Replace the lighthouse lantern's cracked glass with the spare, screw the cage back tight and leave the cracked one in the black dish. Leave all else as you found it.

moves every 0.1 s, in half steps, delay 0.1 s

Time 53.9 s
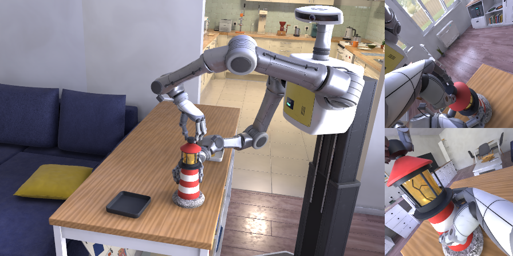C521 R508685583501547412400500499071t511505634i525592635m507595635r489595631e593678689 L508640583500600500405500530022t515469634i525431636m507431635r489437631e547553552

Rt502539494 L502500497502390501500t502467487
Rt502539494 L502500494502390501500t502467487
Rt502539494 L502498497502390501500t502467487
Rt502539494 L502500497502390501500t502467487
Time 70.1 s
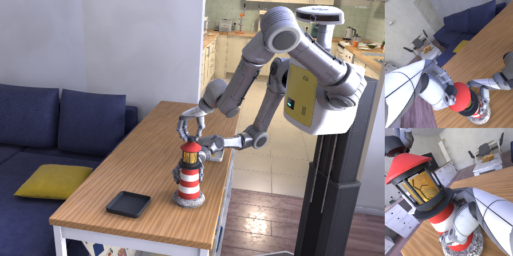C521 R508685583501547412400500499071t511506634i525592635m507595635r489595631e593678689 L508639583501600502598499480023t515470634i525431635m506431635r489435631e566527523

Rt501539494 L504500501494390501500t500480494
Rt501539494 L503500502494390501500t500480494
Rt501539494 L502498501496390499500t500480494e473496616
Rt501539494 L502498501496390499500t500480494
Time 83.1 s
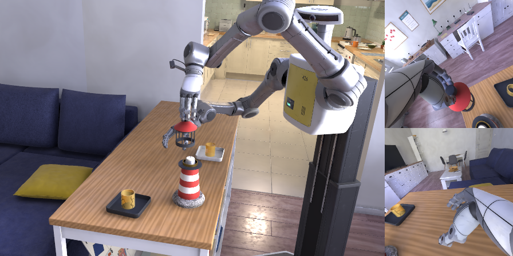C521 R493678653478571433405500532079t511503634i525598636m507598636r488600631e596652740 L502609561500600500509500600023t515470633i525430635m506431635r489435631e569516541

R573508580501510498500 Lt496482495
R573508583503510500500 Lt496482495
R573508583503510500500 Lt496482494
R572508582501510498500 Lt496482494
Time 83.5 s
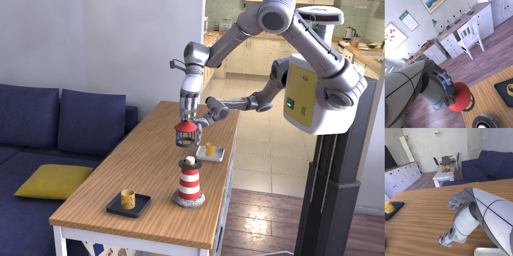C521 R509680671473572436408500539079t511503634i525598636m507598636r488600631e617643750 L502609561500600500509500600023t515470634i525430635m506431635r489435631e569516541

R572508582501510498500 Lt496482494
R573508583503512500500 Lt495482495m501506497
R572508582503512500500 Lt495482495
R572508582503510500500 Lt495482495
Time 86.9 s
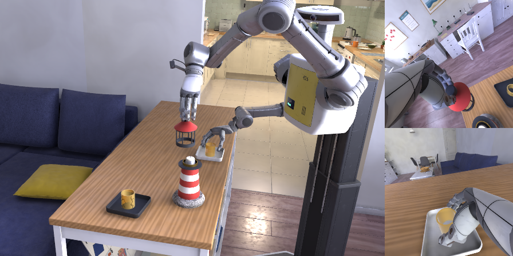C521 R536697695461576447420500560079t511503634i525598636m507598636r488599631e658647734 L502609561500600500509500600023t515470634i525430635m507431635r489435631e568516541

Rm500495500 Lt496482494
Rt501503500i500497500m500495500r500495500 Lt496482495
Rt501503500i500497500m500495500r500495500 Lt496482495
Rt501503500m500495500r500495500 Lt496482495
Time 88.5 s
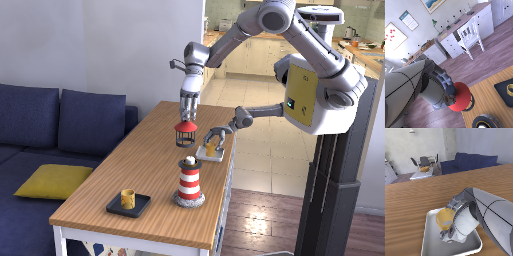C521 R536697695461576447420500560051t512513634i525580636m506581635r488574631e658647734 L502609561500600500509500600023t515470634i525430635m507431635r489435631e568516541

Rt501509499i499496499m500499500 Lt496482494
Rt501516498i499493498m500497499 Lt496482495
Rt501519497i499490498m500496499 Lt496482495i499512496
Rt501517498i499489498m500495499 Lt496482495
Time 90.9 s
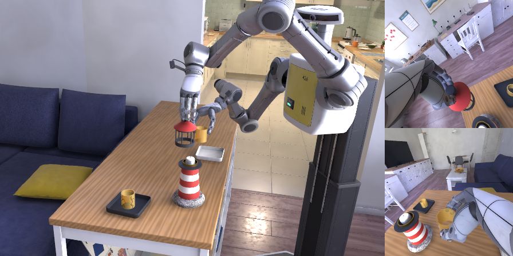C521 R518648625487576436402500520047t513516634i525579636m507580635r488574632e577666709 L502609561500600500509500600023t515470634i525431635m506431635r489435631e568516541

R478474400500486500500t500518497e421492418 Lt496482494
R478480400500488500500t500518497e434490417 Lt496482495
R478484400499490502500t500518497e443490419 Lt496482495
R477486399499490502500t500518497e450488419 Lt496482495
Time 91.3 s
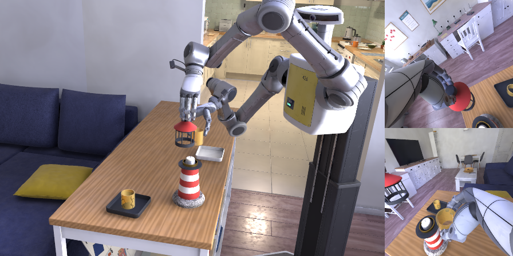C521 R512643603494576435401500510047t513516634i525579636m507580635r488574632e562664691 L502609561500600500509500600023t515470634i525431635m506431635r489435631e568516541

R480494409499490502500t500518497e463488431 Lt496482495
R484506427499492502500t500518497e482494450 Lt496482495
R491520454499494502500t500518497 Lt496482495i498511497
R499528482497498500500t500518497 Lt496482494
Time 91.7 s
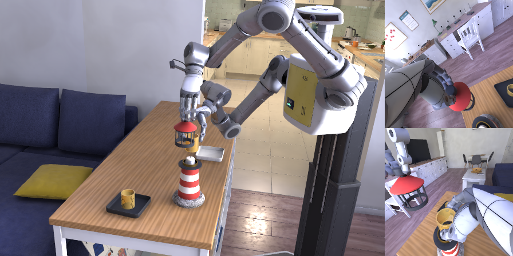C521 R508643585498576435400500503047t513516634i525579636m507580635r488574632e556663680 L502609561500600500509500600023t515470634i525431635m506431635r489435631e569515541

R501524498t500518497 Lt496482495
Rt500518497 Lt496482495
Rt500518497 Lt496482495
Rt500518497 Lt496482495
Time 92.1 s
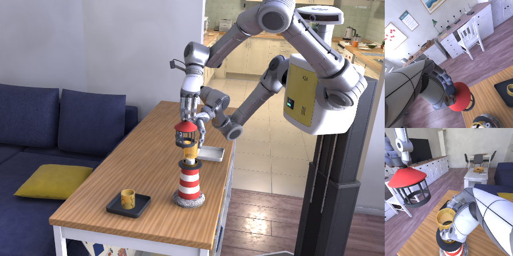C521 R507647584498575434400500503047t513516634i525579636m507580635r488574632e559664681 L502609561500600500509500600023t515470634i525430635m506431635r489435631e569515541

Rt500518497 Lt496482495
R503502500t500518497 Lt496482494
R503510500503500500500t500518497 Lt496482494
R503516500504500498500t500518497i499489498 Lt496482495
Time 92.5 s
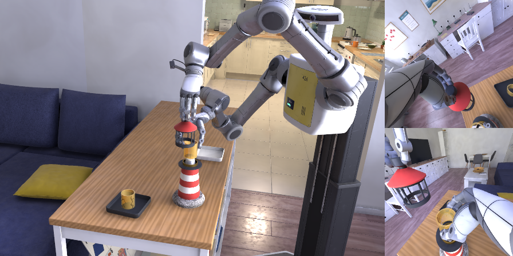C521 R507648584498575434400500503047t513516634i525579636m507580635r488574632e559664681 L502609561500600500509500600023t515470634i525430635m506431635r489435631e569515541

R503514500t500518497 Lt496482495
R503514500t499518497 Lt496482495
R503514500t499518497e511508498 Lt496482495
R503510500t499518497 Lt495482494
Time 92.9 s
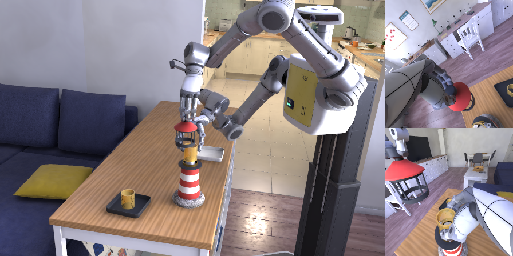C521 R507652584499576436400501503047t513516634i526579636m507580635r488574632e561665682 L502609561500600500509500600023t515470634i525430635m506431635r489435631e569516541

Rt499518497 Lt495482494
Rt499518497 Lt495482495
Rt499518497 Lt495482495
Rt499518497 Lt495482495
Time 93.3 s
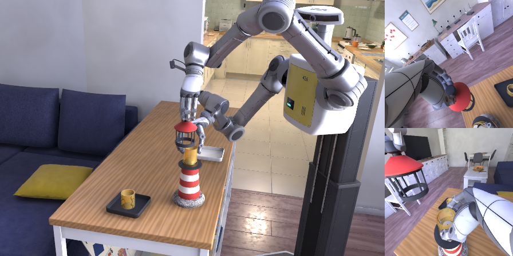C521 R507653584499576435400501503047t513516634i526579636m507580635r488574632e561666682 L502609561500600500509500600023t515470634i525430635m506431635r489435631e569516541

Rt499518497 Lt495482495
R504498498t499518497 Lt495482494
R502500497t499518497 Lt495482494
R501502498t499518497 Lt495482494
R503504500t499518497 Lt495482495
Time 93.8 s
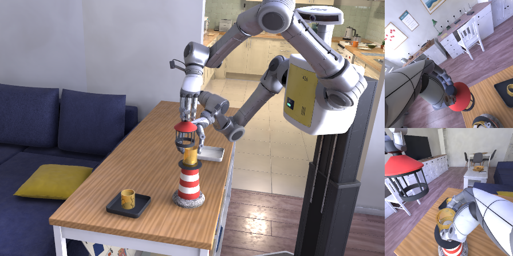C521 R507653583499576435400501503047t513516634i526579636m507580635r488574632e561666682 L502609561500600500509500600023t515470634i525430635m506431635r489435631e569516541

R504504501t499518497 Lt495482495
R503506500t499518497 Lt495482495
R503506500t499518497 Lt495482495
R503506500t499518497 Lt495482495
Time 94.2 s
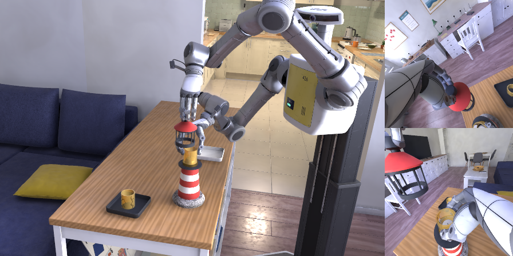C521 R507655583499576435400501503047t513516634i526579636m507580635r488574632e562666682 L502609561500600500509500600023t515470634i525430635m506431635r489435631e569516541

R503504500t499518497 Lt495482494
R503502500t499518497 Lt495482494
Rt499518497 Lt495482494
Rt499518497 Lt495482495
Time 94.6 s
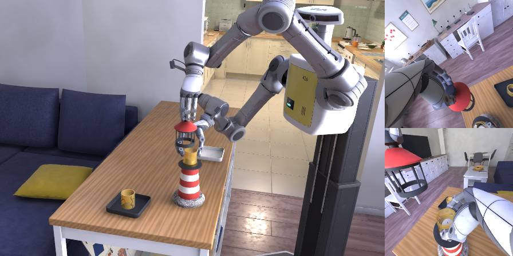C521 R507656583499576435400501503047t513516634i526579636m507580635r488574632e563667683 L502609561500600500509500600023t515470634i525430635m506431635r489435631e569516541

Rt499518498 Lt495482495
Rt499518498 Lt495482495
Rt499509499i499494499m500497499 Lt495482495
Rt500500499i500501500m500500501 Lt495482494
Rm500501500r500501500 Lt495482494
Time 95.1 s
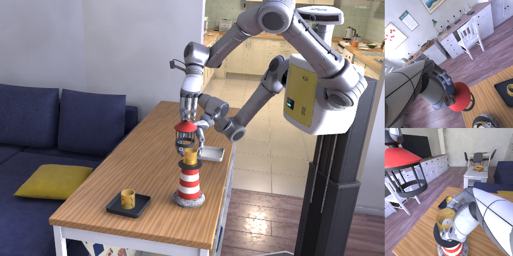C521 R507656583499576435400501503048t513515634i525579636m507580635r488574632e563667683 L502609561500600500509500600023t515470634i525430635m506431635r489435631e569516541

Rt500500499i500501500 Lt495482494
Rt500500501i500501500m500501499r500502500 Lt494482495
Rt500499501i500501500m500501500r500502500 Lt494482495
Rt499496500i500505500m500505500r500505500 Lt494482495
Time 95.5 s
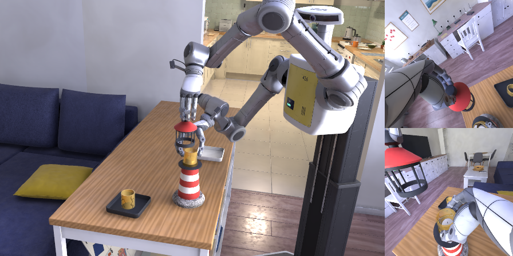C521 R507656583499576435400501503052t512513634i526581636m507582635r488575632e563667683 L502609561500600500509500600023t515470634i525430635m506431635r489435631e569516541

Rt499494500i500510500m500509501r500511500 Lt494482495
Rt499492500i499512500m500511501r500517500 Lt494482494
Rt499492500i499512500m500511500r500516500 Lt494482494
Rt499491500i500511500m500511500r500515500 Lt494482494
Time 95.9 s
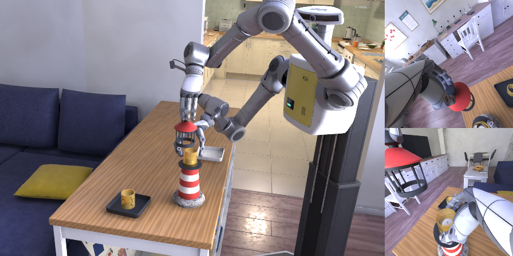C521 R507656583499576435400501503070t511506634i525593636m507592636r488590632e563667683 L502609561500600500509500600023t515470634i525430635m506431635r489435631e569516541

Rt498490500i500510500m500511500r500513500 Lt494482495
Rt498490500i500510500m500511500r500512499 Lt494482495
Rt499494500 Lt494482495
Rt500499500 Lt494482495
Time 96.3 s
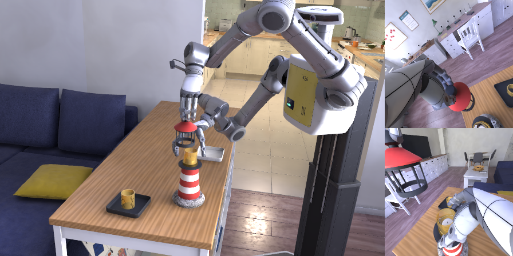C521 R507656583499576435400501503098t509493634i525607636m507607636r488607631e563667683 L502609561500600500509500600023t515470634i525430635m506431635r489435631e569516541

Rt500501500 Lt494482494
Lt494482494
Lt494482494
L504500508t494482495
L509508521t494482495
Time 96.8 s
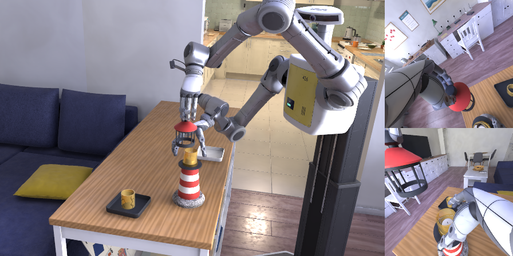C521 R507656583499576435400501503099t509493634i525608636m507608636r488609631e563667683 L502610561500600500509500600023t515470634i525430635m506431635r489435631e568516542

R502498511 L515518543t494482495
R503496530 L521528567t494482494
R504502552497500500500e523504546 L521534580t494482494
R502516576490498500500e548510574 L523538581t494482494
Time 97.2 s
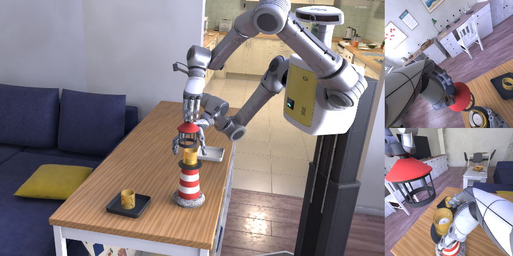C521 R507656589499576435400501503099t509493634i525608636m507608636r488609631e565667688 L505616574500600500509500600023t515470634i525430635m506431635r489435631e565518550

R503540571480498500500e573518583 L519538563t494482495
R502568541470498500500e592524567 L510538530t494482495
R502586511464496501500e592524547 L505538504t494482495
R502592497463496500500 L503540492t494482494
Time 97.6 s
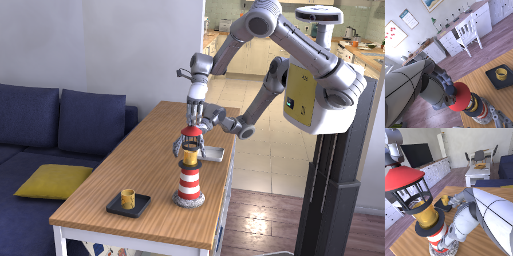C521 R508669599500562422400501500099t509493634i525608636m507608636r488609631e583671702 L508624583500600499509501600023t515470634i525430635m506431635r489435631e561523557

R503582485467500501500 L504540495t493482494
R502562470477502501500 L503540500t493482494
R503542455487500501500 L502536501t493482495e486522509
R503526448 L504532498t493482495
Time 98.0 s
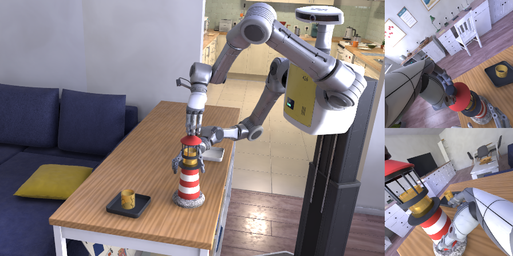C521 R508682593501548412400500499099t509493634i525608636m507608636r488609631e589673702 L508634583500600500509500600023t515470634i525430635m506431635r489435631e558528558

R505516449 L504524498t493482495
R506512455500502500500 Lt493482494
R504506468 Lt493482494
R503502485 Lt493482494
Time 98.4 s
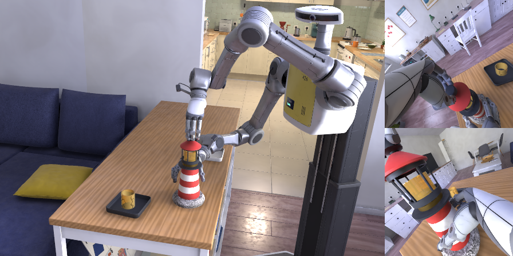C521 R508685583500547412400500500099t509493634i525608636m507608636r488609631e589675694 L508637582500600500509500600023t515470634i525430635m506431635r489435631e557529559

R502498497 Lt493482495
L503498500t493482495
Lt493482495
Rt501503500i500498500m500497500r500495500 Lt493482494
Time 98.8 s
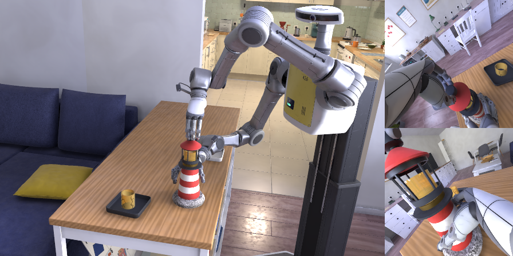C521 R508685583500547412400500500099t509493634i525608636m507608636r488609631e589676694 L508637583500600500509500600023t515470634i525430635m506431635r489435631e557529559

Rt501505500i500496500m500496500r500494500 Lt493482494
Rm500495500r500494500 Lt493482494
Rt501504500i500497500m500495500r500494500 L504498498t493482495
Rt501504500i500497500m500495500r500494500 Lt493482495
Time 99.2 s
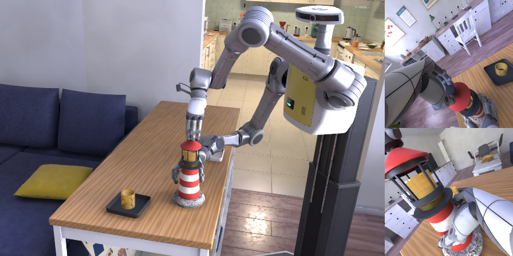C521 R508685583500547412400500500088t510499634i525604636m507603635r488601631e589676694 L508637583500600500509500600023t515470634i525430635m506431635r489435631e557529559

Rt501504500m500495500r500494500 Lt493482495
Rt501504500i500498500m500495500r500494500 Lt493482494
Rt501504500i500498499m500495500r500494500 Lt493482494
Rt500499500i500498499m500495500r500499500 Lt493482494
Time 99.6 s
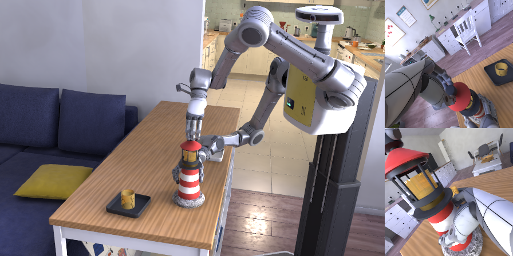C521 R508685583500547412400500500079t511503634i525600636m507597635r488595631e589676694 L508637582500600500509500600023t515470634i525430635m506431635r489435631e557529559

Rt500499500i500497500m500495500 Lt493482495
Ri500494500m500501500 Lt493482495
Rm500501500 Lt493482495
Ri500495500 Lt493482494
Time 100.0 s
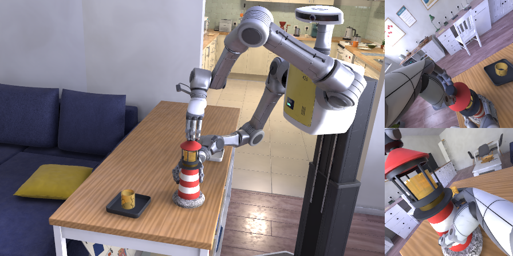C521 R508685583500547412400500500077t511502634i525594635m507596636r488595631e589676694 L508637582500600500509500600023t515470634i525430635m506431635r489435631e557529559

Ri500495500 Lt493482494
Rt500507500i500496500m500498499r500499501 Lt493482494
Rt501514500i500493500m500496499r500498501 Lt493482495
Rt501519500i499490500m500495500r500497500 Lt493482495
Rt500517500 Lt493482495
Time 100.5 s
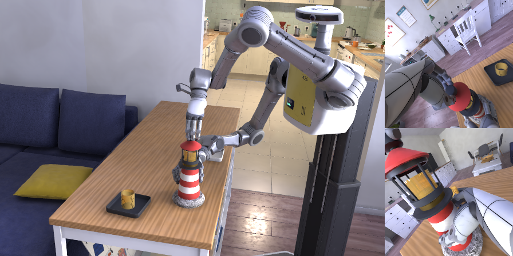C521 R508685583500547412400500500074t511504634i525593635m507596635r488595631e589676694 L508637582500600500509500600023t515470634i525430635m506431635r489435631e557529559

Rt501519500i499488500m500493500 Lt493482494
Rt500518499r500497500 Lt493482494
Rt500519499 L501500498t493482494
Rt500519499 L504502498t493482495
Rt500519499r500497500 L504504498t493482495
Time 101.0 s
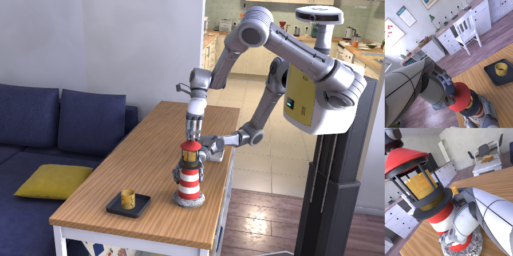C521 R508685583500547412400500500073t511504634i525592636m507595635r488595631e589676693 L508637582500600500509500600023t515470634i525430635m506431635r489435631e557530559

Rt500519500 L504504498t493482495
Rt500519500 L503504500t493482494m501506498
Rt500519500 L503504500t493482494
Rt500519499 L504502498t493482494
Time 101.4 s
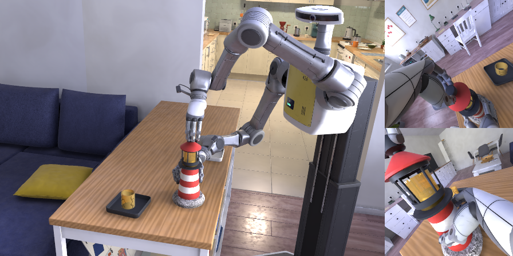C521 R508685583500547412400500500073t511504634i525592636m507595636r488595631e589676693 L508639583500600500509500600023t515470634i525430635m507431635r489435631e556531559

Rt500519499 Lt493482494
Rt500518499 Lt493482494
Rt500518499 Lt493482494m500505498
Rt500519500 Lt493482494
Rt500519500 L501500498502506501500t493481494
Rt500519500 L500500500502518501500t493481494
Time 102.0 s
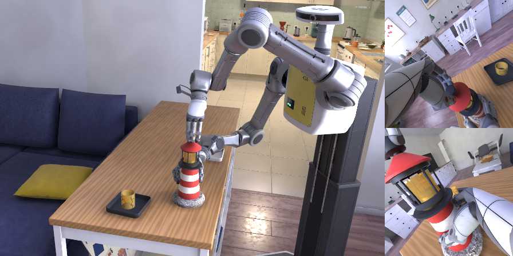C521 R508685583500547412400500500073t511504634i525592636m507595636r488595631e589676693 L508639582500600500510500600023t515471633i525431635m507431635r489435631e556530559

Rt500519499 L500500500500534500500t493482494
Rt500519499 L501500498500550500500t493482495
Rt500519499 L498500499502572501500t493482495e514480463
Rt500518499 L498500499502594501500t493482495
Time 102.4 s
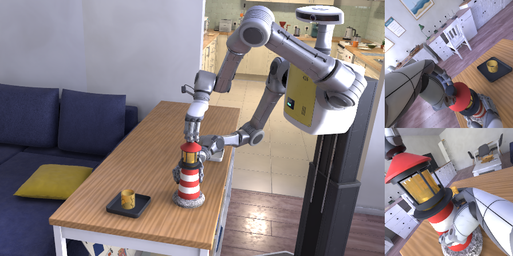C521 R508685583500547412400500500073t511505634i525593636m507595636r488595631e589676694 L508639582500600500539500592023t515471633i525431635m507431635r489435631e559527554

Rt499518499 L503500500500606500500t493481495e515496405
Rt499518500r501496500 L504500498503610500500t493481495i499510497e514522369
Rt499518500 L503500500503612500500t493481494
Rt499519500 L503500500502612501500t493481494
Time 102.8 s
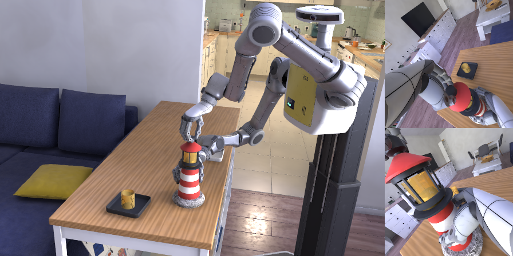C521 R508685583500547412400500500073t511504634i525592636m507595636r489595631e589675694 L508639582501600499592500538023t515471634i525431635m507432635r489435631e562528531

Rt499519499 L503500500503612502500t493481494i499509497e533532390
Rt499519499 L503500500504610501500t493481494
Rt499519499 L503500500503610500500t493480494
Rt499519499 L503500500503612500500t493481494
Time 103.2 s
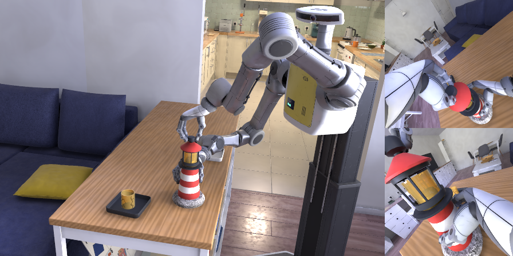C521 R508685583500547412400500500073t511504634i525592636m507595636r489595631e589676694 L508639583500600499591500458023t515471634i525431635m507432635r489435631e568533513

Rt499519499 L502500501503612500500t493481494
Rt499519500 L502500501503610500500t493481494e476518520
Rt499519500 L503498500500610500500t493481495
Rt499519500 L503498500500610500500t493481494e454556526
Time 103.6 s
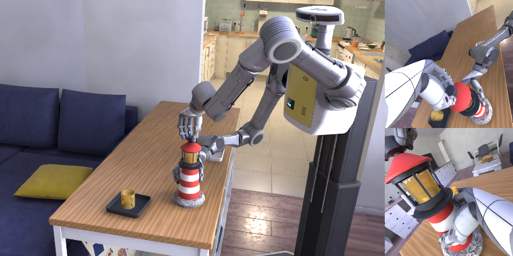C521 R508685583500547412400500500073t511504634i525592636m507595636r489594631e589676694 L508639583499600500530500405023t515471633i525431635m507431635r489435631e565535516

Rt499519499r500497500 L503500500501610498500t493482495e448574527
Rt499519499 L502500497500610497500t493481494m499505498
Rt499519499 L501500498498610499500t493482495
Rt499519499 L503500500498610499500t493483495i498511497
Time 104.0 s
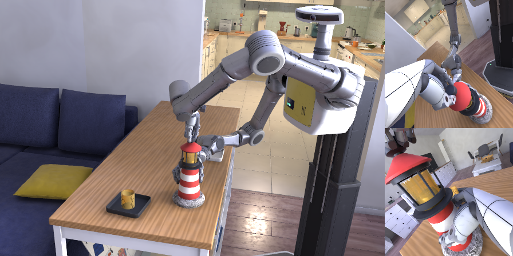C521 R508685583500547412400500500073t511504634i525592636m507595636r489594631e589676694 L508639583499600501450500413023t515470633i525430635m507431635r489435631e555548525

Rt499519499 L503500500498610499500t493483495m500507498
Rt499519499 L503500500497610500500t493483495
Rt499519500 L503500500497610500500t493483495e475520596
Rt499519500 L501500498497610500500t493483495
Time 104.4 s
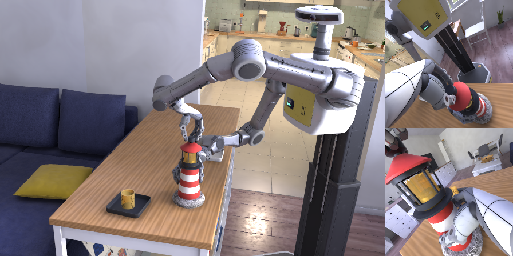C521 R508685583500547412400500500073t511504634i525592636m507595636r489594631e589676693 L508639583499600501403500477023t515470633i525430635m507431635r489435631e548553543

Rt499519499 L501500498497610500500t493483495
Rt499519499 L501500498497610500500t493483495e502478568
Rt499519499 L501500498497610500500t493483495
Rt499519499 L501500498497610500500t493483494
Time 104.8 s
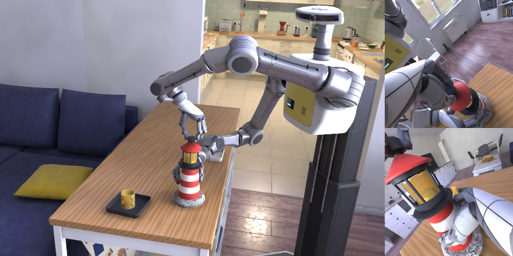C521 R508685583500547412400500500073t511504634i525592636m507595636r489594631e589676693 L508639583500600501417499555023t515470634i525430635m507431635r489435631e548548557

Rt499519499 L501500498499612502500t493483495
Rt499519499 L501500498499612502500t493483495e521444518
Rt499519499 L501498498499610502500t493483495
Rt499519500 L501498498499610502500t493483495
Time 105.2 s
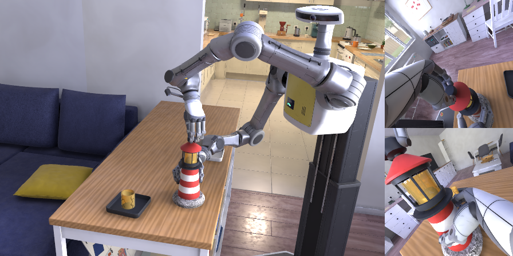C521 R508685583500547412400500500073t511504634i525592636m507595636r489594631e589675693 L508639583500600500484500599023t515470633i525430635m507431635r489435631e553536560

Rt499519500 L500500500500610500500t493482495e527452480
Rt499519499 L500500500500608500500t493482495
Rt499519499 L501498498500608500500t493482495m500506498
Rt499519499 L500498500502608501500t493482495
